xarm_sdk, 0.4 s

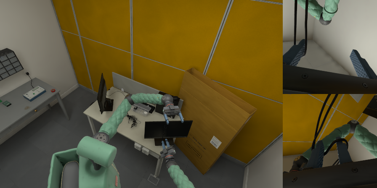R 587 158 595, 10 100 2, -74 9 -67, 27. L 613 134 891, -11 -99 0, 99 -11 0, 93. Camera 199 -455 1793, 20 69 -69, 97 -25 3
right.set_servo_cartesian([586.5, 157.7, 594.9, -88.2, 47.7, -4.3])
right.set_gripper_position(208)
left.set_servo_cartesian([613.1, 134.3, 891.4, 149.8, 89.9, 53.6])
left.set_gripper_position(722)

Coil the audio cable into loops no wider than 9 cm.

right.set_servo_cartesian([586.1, 157.9, 595.2, -88.4, 42.6, -3.9])
right.set_gripper_position(210)
left.set_servo_cartesian([612.7, 134.1, 888.7, 214.8, 89.9, 118.7])
